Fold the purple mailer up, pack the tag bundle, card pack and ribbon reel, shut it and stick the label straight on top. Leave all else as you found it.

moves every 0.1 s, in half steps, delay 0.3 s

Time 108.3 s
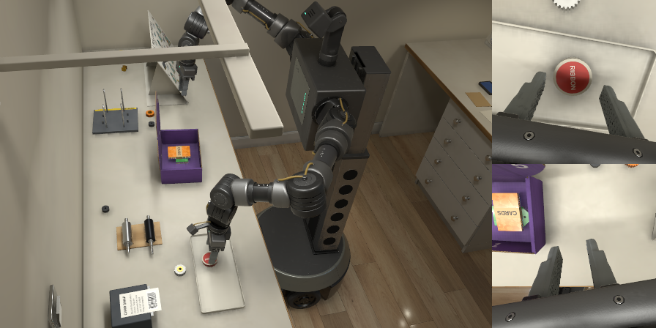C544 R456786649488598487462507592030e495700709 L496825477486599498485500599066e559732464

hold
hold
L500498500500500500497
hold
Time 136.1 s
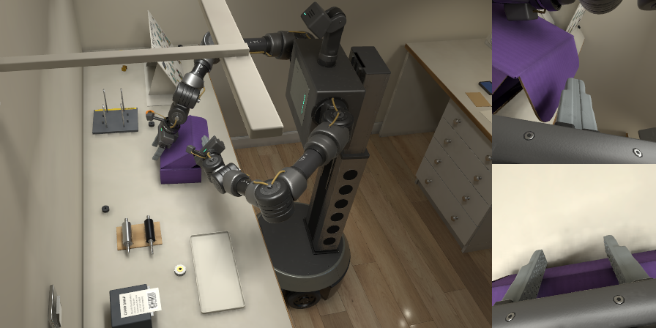C544 R434819592454589493484500599070e487731648 L483789586477521595565430531000e539750475

L503540501495500527500
L496538500495500527500
L487538499494500530500
L480538497495500527500
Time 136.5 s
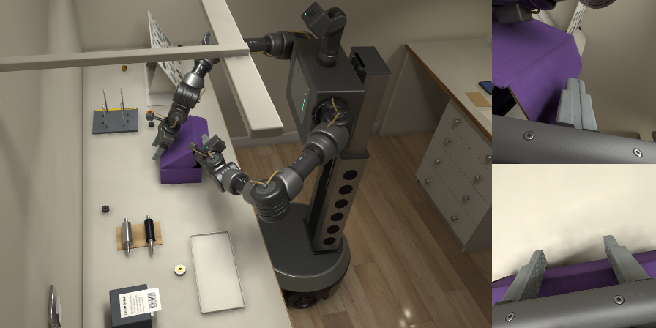C544 R434819592454589493484500599070e487731648 L484793587474519595572438532000e539754476

L473532495495498527500
L470526494496498525500
L471520496496500518500
R500500500501500502500 L475514496498500511500
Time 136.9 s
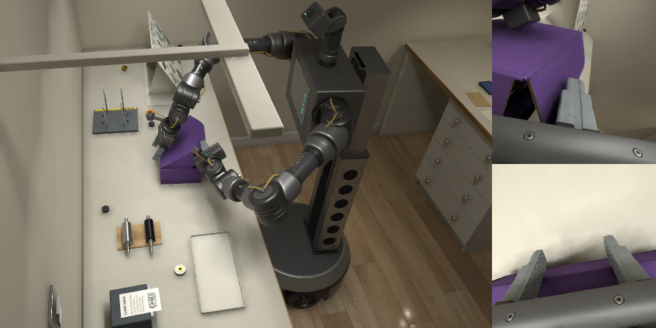C544 R434819592454588493484500599070e487731648 L481800587471517594583455534000e538759478

R500500500498500507500 L484514497
R502500499498498511500 L495518498
R502500499499498513500 L500520500
R502500499499498513500 L500520500
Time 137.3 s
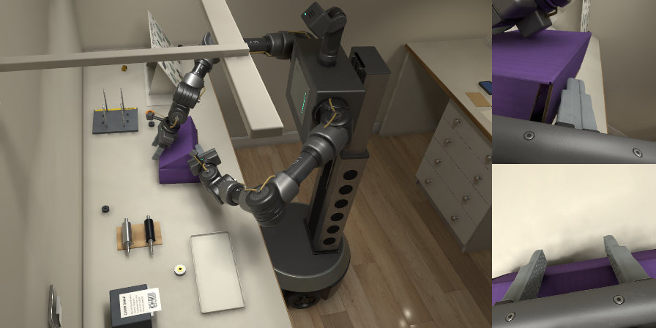C544 R433819592453588493485500599070e487731648 L477803586469514594588466534000e536762480

R502500499499498513500 L500518500
R500500500499498513500 L500518500497498499500
R500500500499498515500 L500520500
R500500500497498516500 L500520500e497502503
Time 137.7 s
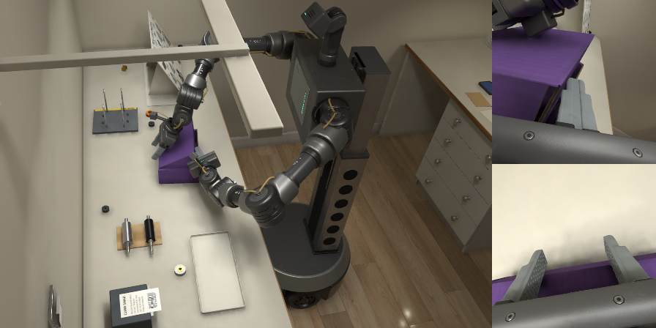C544 R433818592444583491485500599070e486731650 L477807586469514594588467534000e537764480

L500514500
R502502499500498504500
hold
hold
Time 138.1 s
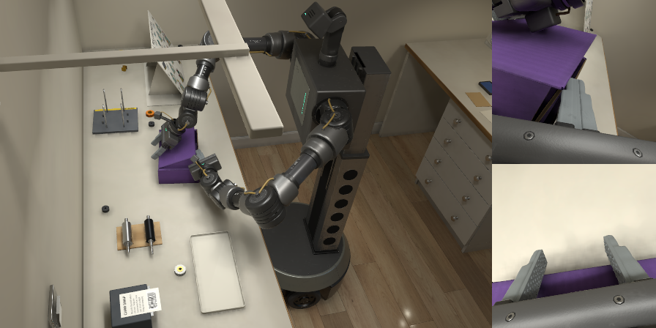C544 R433818592435576490485501599070e486731650 L478811586469515594588467534000e536765481

hold
R502502499501500502500 L523490492
R502502499500500506500 L548480480
R501502502499498513500 L552476455
